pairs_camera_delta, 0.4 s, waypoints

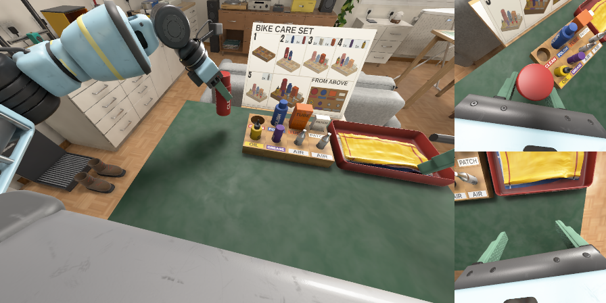R 436 34 285, 1 50 86, 100 6 -5, 99. L -11 -187 478, 52 36 77, 42 68 -60, 49. Base. Head 12 52. Camera 416, 0 -61 -79

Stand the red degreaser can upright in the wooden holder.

R: position x=+0 y=+0 z=+0 | L: position x=+129 y=+5 z=+12 rotation rx=+3.7 ry=+4.1 rz=+5.2 grip=-6 | base forward=+0 left=+0 turn_left=+0.0
